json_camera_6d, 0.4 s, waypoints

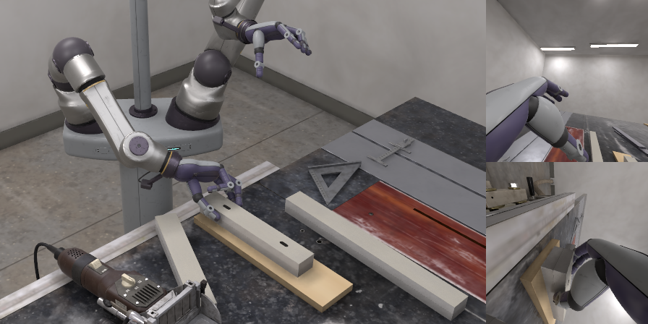R -39 109 1678, 58 79 -21, 72 -37 59, 48, tips 17 17 137, 25 82 138, 6 82 138, -11 28 79. L 91 -255 1785, 22 84 -50, -79 46 41, 106, tips 17 12 136, 28 -115 137, 5 -116 138, -18 -116 134. Camera 1934, 4 -83 -55
{"right": {"position": [-0.039, 0.109, 1.678], "rotation": [-0.393, 0.491, 0.777, 0.717, -0.366, 0.594], "gripper": 0.048, "thumb": [0.017, 0.017, 0.137], "index": [0.025, 0.082, 0.138], "middle": [0.006, 0.082, 0.138], "ring": [-0.011, 0.028, 0.079]}, "left": {"position": [0.091, -0.255, 1.785], "rotation": [-0.574, -0.303, -0.760, -0.787, 0.459, 0.412], "gripper": 0.106, "thumb": [0.017, 0.012, 0.136], "index": [0.028, -0.115, 0.137], "middle": [0.005, -0.116, 0.138], "ring": [-0.018, -0.116, 0.134]}}

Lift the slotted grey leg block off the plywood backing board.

{"right": {"position": [-0.017, 0.123, 1.660], "rotation": [-0.400, 0.483, 0.779, 0.718, -0.363, 0.594], "gripper": 0.066, "thumb": [0.016, 0.009, 0.137], "index": [0.026, 0.093, 0.138], "middle": [0.005, 0.094, 0.138], "ring": [-0.011, 0.029, 0.085]}, "left": {"position": [0.093, -0.241, 1.777], "rotation": [-0.615, -0.292, -0.733, -0.774, 0.404, 0.488], "gripper": 0.083, "thumb": [0.017, -0.003, 0.137], "index": [0.027, -0.100, 0.138], "middle": [0.005, -0.100, 0.138], "ring": [-0.016, -0.100, 0.134]}}
